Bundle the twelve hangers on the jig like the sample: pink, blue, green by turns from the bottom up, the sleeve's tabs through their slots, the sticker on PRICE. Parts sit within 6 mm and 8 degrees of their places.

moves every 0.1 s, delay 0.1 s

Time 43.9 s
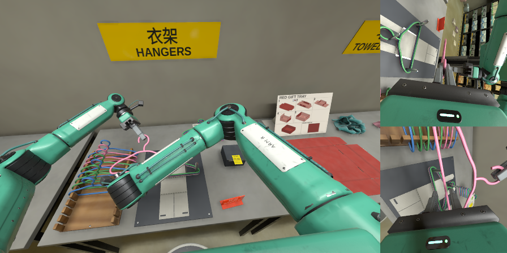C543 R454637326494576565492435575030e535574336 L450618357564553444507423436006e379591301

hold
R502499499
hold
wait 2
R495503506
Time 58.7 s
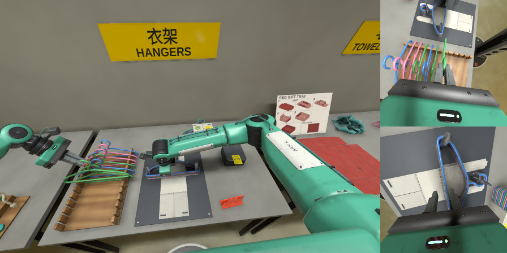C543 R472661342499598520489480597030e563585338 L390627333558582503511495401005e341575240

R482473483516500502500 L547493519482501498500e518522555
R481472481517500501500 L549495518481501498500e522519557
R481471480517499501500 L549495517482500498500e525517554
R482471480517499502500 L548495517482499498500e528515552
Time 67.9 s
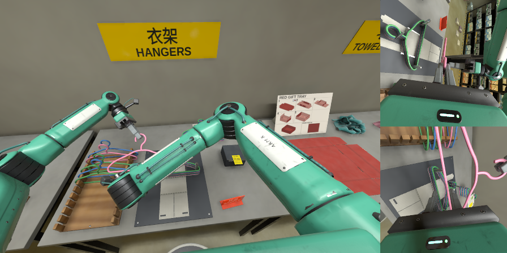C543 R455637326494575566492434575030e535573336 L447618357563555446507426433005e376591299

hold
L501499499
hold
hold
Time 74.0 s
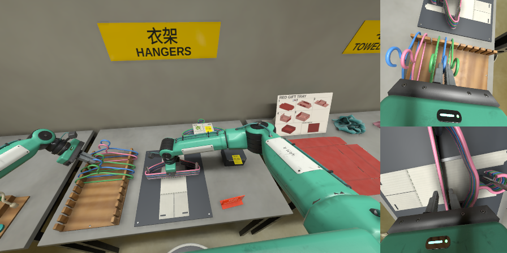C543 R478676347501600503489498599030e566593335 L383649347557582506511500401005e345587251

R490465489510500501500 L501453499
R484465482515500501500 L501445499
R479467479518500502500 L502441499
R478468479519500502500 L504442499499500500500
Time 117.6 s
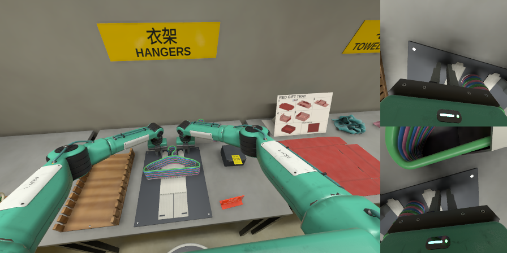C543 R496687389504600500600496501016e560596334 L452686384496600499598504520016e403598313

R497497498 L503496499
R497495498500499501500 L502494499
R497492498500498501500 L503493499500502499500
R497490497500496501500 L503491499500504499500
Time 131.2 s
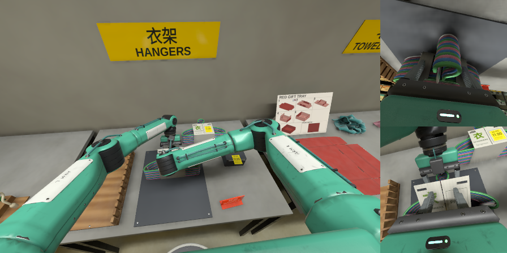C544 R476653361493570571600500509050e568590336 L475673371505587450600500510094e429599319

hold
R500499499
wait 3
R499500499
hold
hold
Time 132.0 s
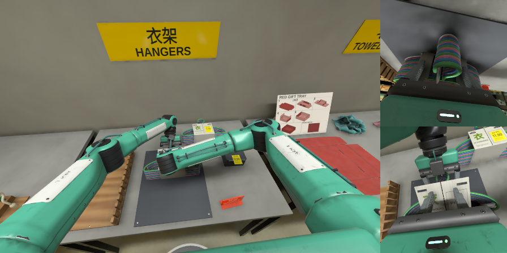C544 R476653362493570571600500509050e568590336 L474673371505587450600500510094e429599319

hold
R500505503501500500500
R499511507503499500500e498503499 L500499497500499500500
R500515507505500501500e497506498
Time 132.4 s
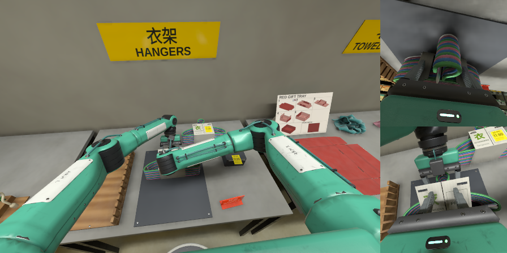C543 R476655363493570572600500509050e568591335 L475673371505587450600500510094e429599319

R500513504506500501500
R500509501
R500504500502500500500
hold
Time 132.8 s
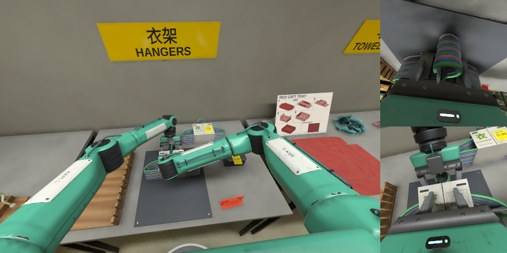C544 R476660365492565576600500510050e567593334 L475673370505587450599500510094e428599319

R500500499
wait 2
R500501499
R500503500 L500498499500501500500
R500505500
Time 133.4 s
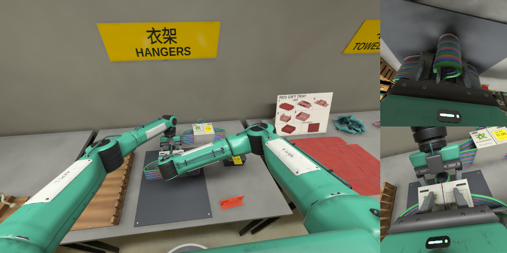C544 R476660365493564576600500510050e566594334 L474673370505587450599500510094e428599319

R500506500
R500506499
R500504499
R501503497 L500499497
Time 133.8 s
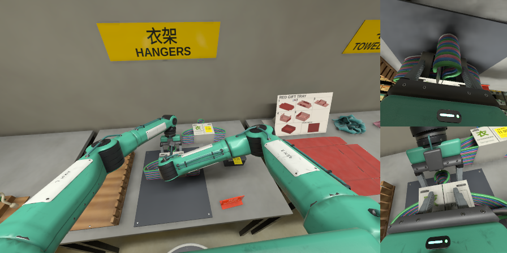C544 R475663365493564576600500510050e566596334 L475673371505587450600500510094e429599319

R501502496
L500500496
hold
hold
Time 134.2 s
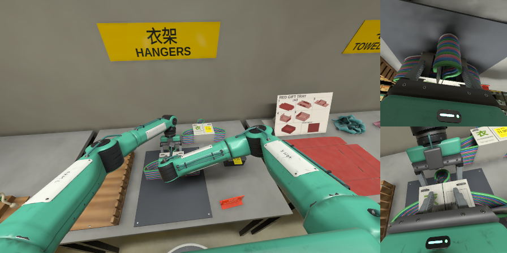C544 R475663364493564576600500510050e566596334 L474673370505587451600500510094e428599319

hold
R503493499502498497500
R507483499505495493472e500486505 L501498498
R514478499508494489500e504479507 L500497500
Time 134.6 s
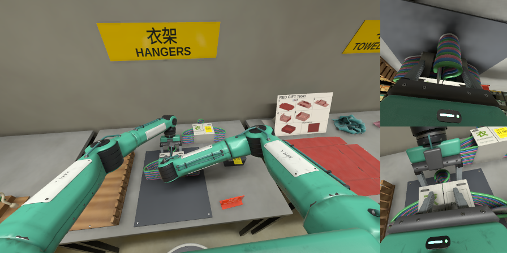C544 R476662364493563577599498511050e566595334 L474673370505587450600500510094e428599319

R522481497509493487500e508480506 L500496503
R529486496510492486500e514481505 L500495505
R533490496510492487500e517482504 L500494506
R536492495510492487500e519482503 L499493507
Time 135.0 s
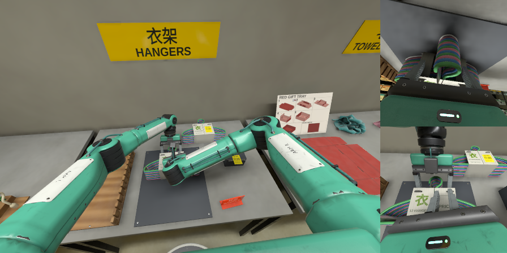C544 R484655363495554584596478520022e569587337 L474672372505587450600500510094e430598319

R537494494509492486500 L499492507
R538495494509492486500 L499488506501500500500
R538495495510493486500e525494497 L500485503502500500500
R537495494510493486500e532502493 L499482500503500500500
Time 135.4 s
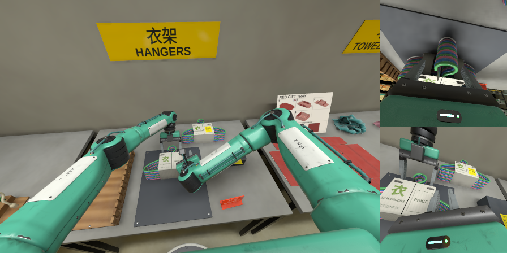C544 R500652361494543590586457527022e578580337 L474669375505587450600500510094e433596321

R536495494510493486500e539508489 L499481498503500500500
R536496494509492487500e542510485 L499480498503499500500
R536497494510492487500e544509483 L501480497502499500500
R536498494510492487500e544509480 L503481496502500500500e491490502
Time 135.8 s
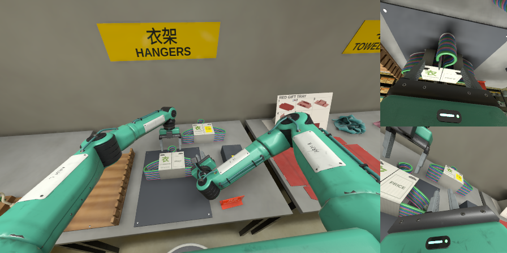C544 R516650359491532594572437528022e594582333 L474662376505589454599500510094e426593321

R537499494510492486500e544509476 L505483494502500500460
R536500494510492487500e543507474 L509486492502500500460
R535502494510493487500e543506472 L512491489501500500460
R535504493510492486500e542506468 L514495488501500500460
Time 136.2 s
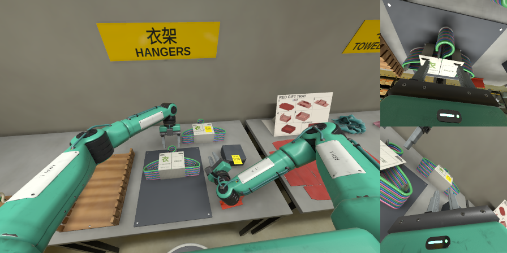C544 R531650357484520597554420525022e613585323 L476655374505590457599500510060e420589321

R535504494510492486500e541505465 L514498488500500500460
R535504494509492487500e538502464 L512499489500500500467
R535505493509492487500e536500463 L510499491
R535504493510492487500e533499462 L505499495
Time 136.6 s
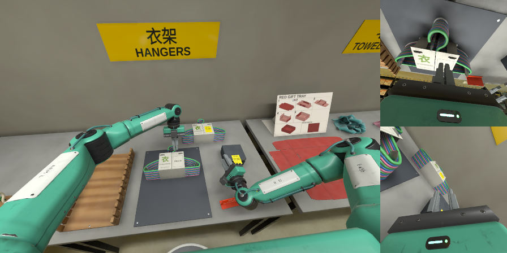C543 R546652354476511597534408519022e630587308 L482654369504590458599500510000e420590321

R534504493510492487500e530498462 L501499497
R534504493510492486500e527496463
R533504493510492487500e523496465
R530504494508493488500e518495471
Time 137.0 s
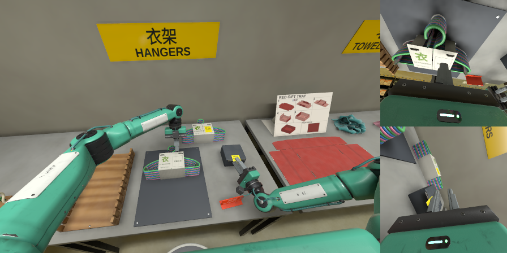C543 R561655352466503594513401508022e644586292 L483654368504590458599500510000e420590321

R524503495507495491500e512495481
R512501497504497495500
R502500498
hold
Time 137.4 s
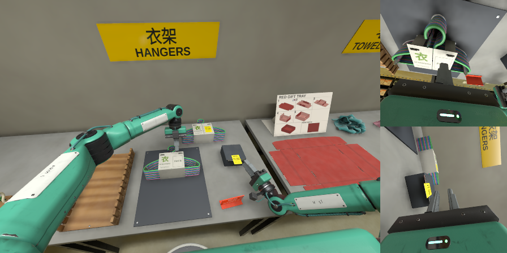C543 R572656350459499591500400499022e649584283 L483654368504590458599500510000e420590321

R499499499
hold
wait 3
L498499499
hold
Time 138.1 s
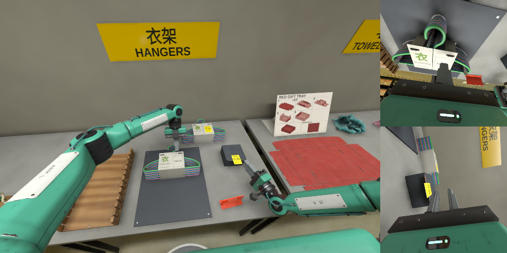C543 R572657350459499591500400499022e649584283 L483654368504590458599500510000e420590321

hold
hold
R499507500
R498516501
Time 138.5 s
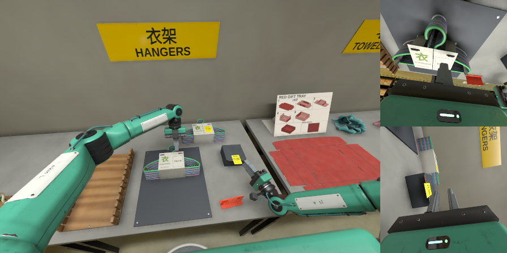C543 R572657350459499591500400499022e649584283 L483654368504590458599500510000e420590321

R497523502
R497526503499500500500
R495521507
R494513510
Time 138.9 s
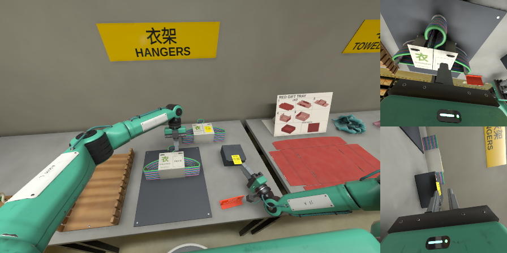C543 R571667351458500591500400500022e646590286 L483654368504590458599500510000e420590321

R493505511 L499499498
R494501510e493502510
R496499507
R497498504
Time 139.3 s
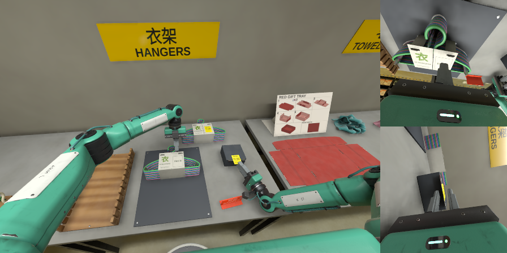C543 R568670356458500591500400499022e642593290 L483654368504590458599500510000e420590321

hold
hold
R500499498500500500478
hold
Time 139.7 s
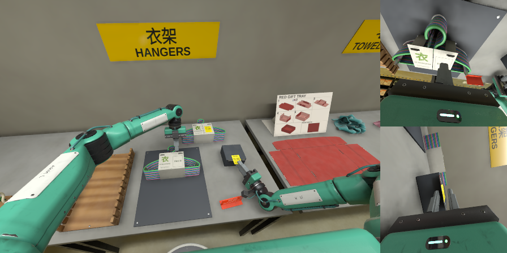C543 R568669357458500591500400500022e642593291 L483654368504590458599500510000e420590321

R499499499
hold
hold
hold
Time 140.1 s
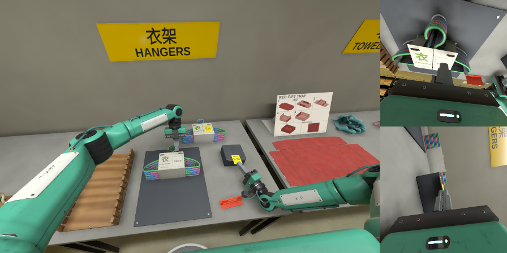C543 R568670357459500591500400500000e642593291 L483654368504590458599500510000e420590321

R499497499
R500489498
R500478496
R500468494
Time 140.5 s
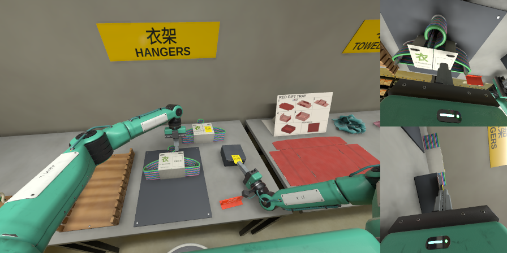C544 R568667356459500591500400500000e642592290 L483654368504590458599500510000e420590321

R496464494500500500500
R482469495498500500500e505486499
R466477496496500500500
R453487497496500499500
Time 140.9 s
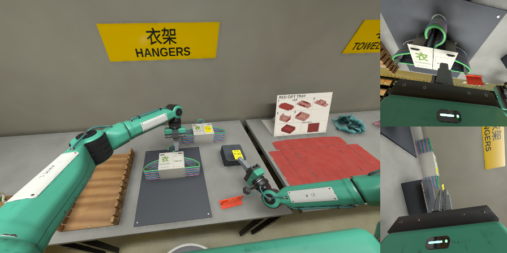C543 R563654355459502591500400502000e647585287 L483654368504590458599500510000e420590322

R448494498495499499500
R445498498494499500500e474517530
R445498497494499500500e469516533
R445499497494500499500e467517532
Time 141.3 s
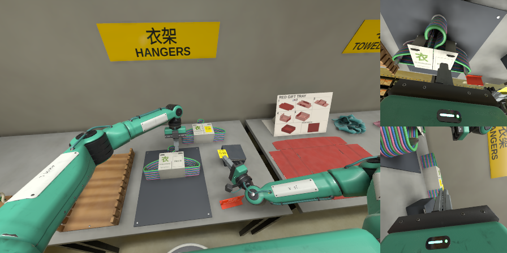C543 R542651354458509590499400510000e640590295 L483654368504590458599500510000e420590321

R446500498494500499500e466517530
R446501498493499499500e462517529
R445502498492499499500e460515529
R445502497492499499500e457514527
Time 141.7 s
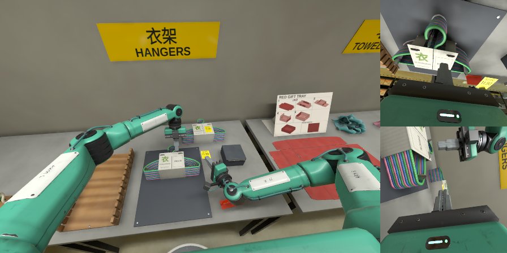C543 R519652354458519589498402519000e626597308 L483654368504590458599500510000e420590321

R446502497492499499500e455513525
R446502497492500499500e454512523
R448504497492500499500e454511520
R456507498493500500500e461509514
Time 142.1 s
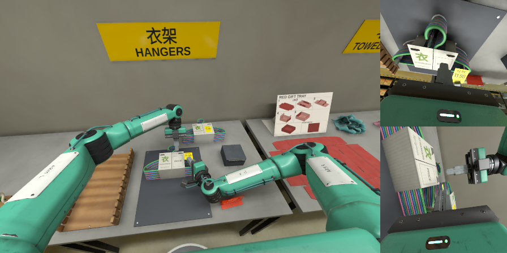C544 R496653353458530586496405531000e607603319 L483654368504590458599500510000e420590321

R468510498495499500500e471508508
R483507498497499500500
R495502498
hold
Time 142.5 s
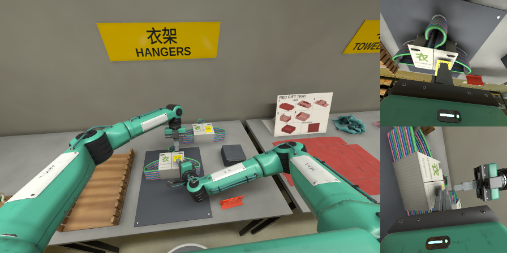C544 R485657353458535583496407537000e594607323 L483654368504590458599500510000e421590321

hold
R500501498 L501503492496500499500
R500504498 L502507485491500499500
R500505498 L503511481489500499500
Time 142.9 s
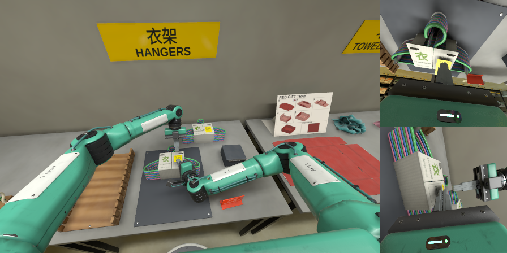C543 R485657353457535583496407537000e594607323 L484655366505589454599500510000e421591321

R500504498 L502513481489500499500
L501512487493500499500
L500509494
L500507498499500500500
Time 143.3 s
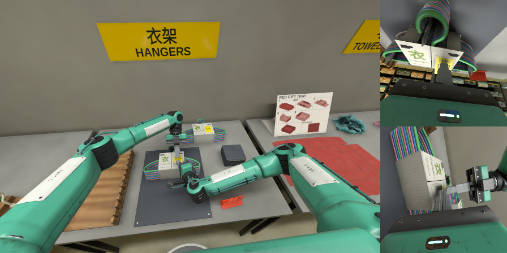C544 R485659353457535583496407537000e594608322 L485660361506582443599500510000e424596320

L499506499
L500503499
R500499499
hold
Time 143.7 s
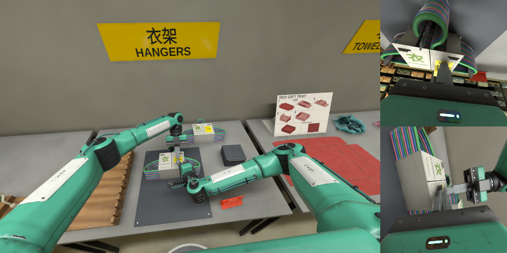C543 R485659353457535583496407537000e594608322 L485662361506581442599500510000e426597319

hold
R500498499500500500512
hold
hold
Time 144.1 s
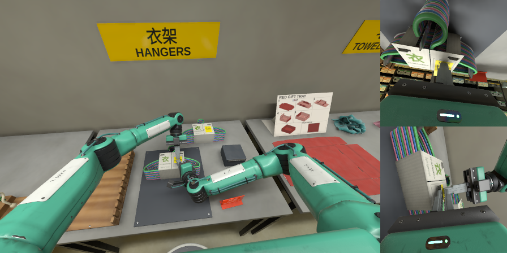C543 R485659353457535583496407537013e594608322 L485662361506581442599500510000e426597320

R500499499
hold
hold
R500499494
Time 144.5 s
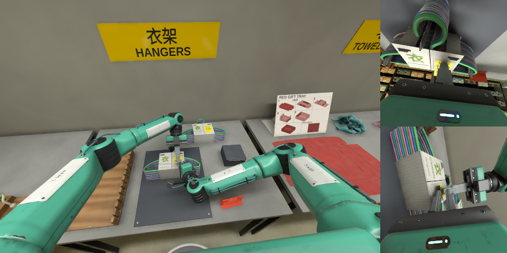C543 R485659353457535583496407537012e594608322 L485662361506581442599500510000e426597320

R501498486
R505496477 L499498498
R510492471e507502496 L499494498
R515487468e511499496 L500492493
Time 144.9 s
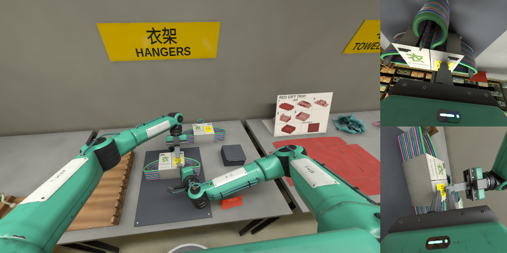C544 R487658346457536583496407537012e595610321 L485662360506581442599500510000e425597319

R519483467e515499494 L501493484
R521483468e518499492 L501499482
R519484471e516498493 L501506488
R514488480 L501508495
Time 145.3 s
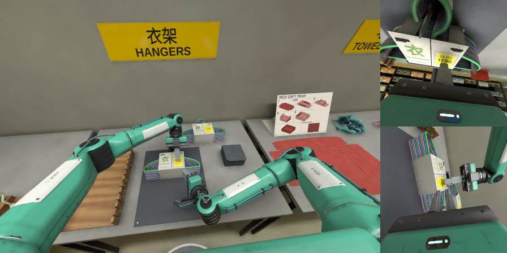C543 R495651333457535583496407537012e601609319 L485660355506582443599500510000e420598319

R506495491
R501499498 L500499499
L499495498
L500493493
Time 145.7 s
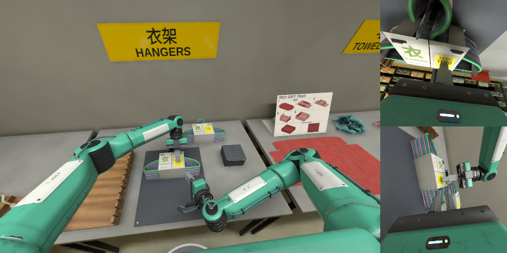C543 R497649329457535583496407537012e604609317 L485662355506582442599500510000e420599318

L501494486
L501499485
L500505491
L500506497
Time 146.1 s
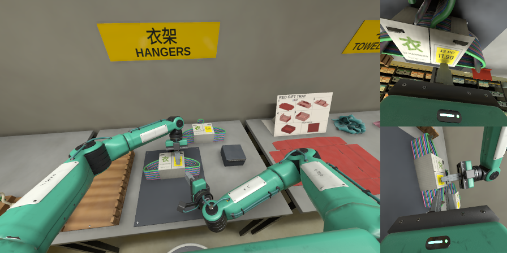C543 R497649329457535583496407537012e604609317 L486661350506582443599500510000e417600317

L500503499
L500496500
L499489500e499492503
L498479507502500500530
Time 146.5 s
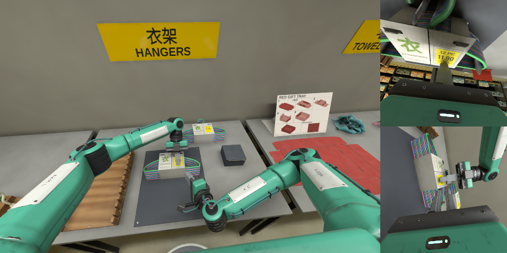C543 R497649329457535583496407537012e604609317 L486661350506582442599500510000e417600317

L497473517505500500500
L497470524507500501500
L496468527508500501500
L496468528508500501500
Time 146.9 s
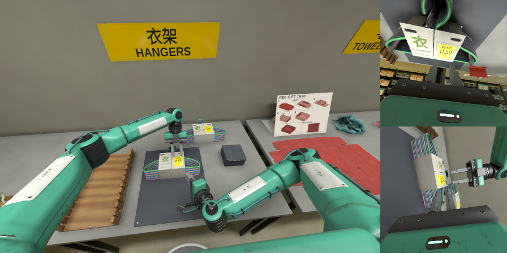C543 R497649329457535583496407537012e604609317 L485650358505586449599500510030e417593319

L496469527508500501500
L497475521506500500500
L499488509503500500500
L499497501
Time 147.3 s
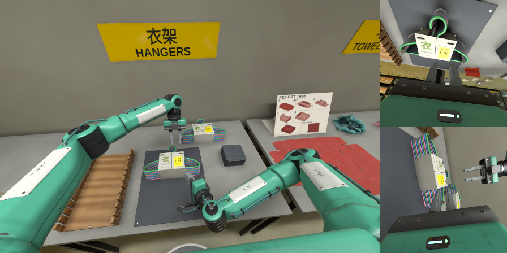C543 R497649329457535583496407537012e604609317 L483639369505590457599500510030e418585322

hold
hold
hold
hold
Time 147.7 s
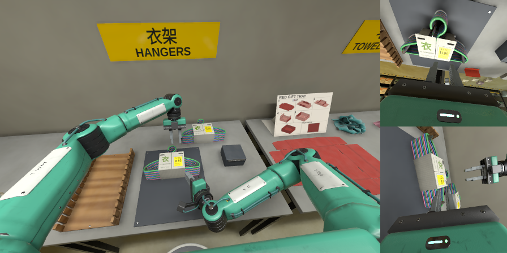C543 R497649329457535583496407537012e604609317 L483639369505590457599500510030e418584322

hold
hold
hold
hold
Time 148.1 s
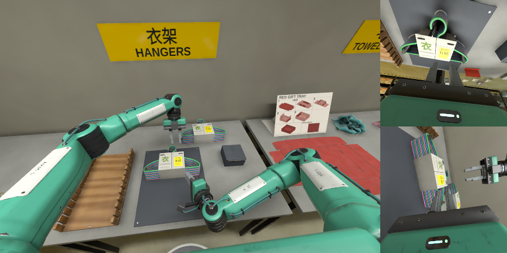C543 R497649329457535583496407537012e604609317 L483639369505590457599500510030e418584322

done
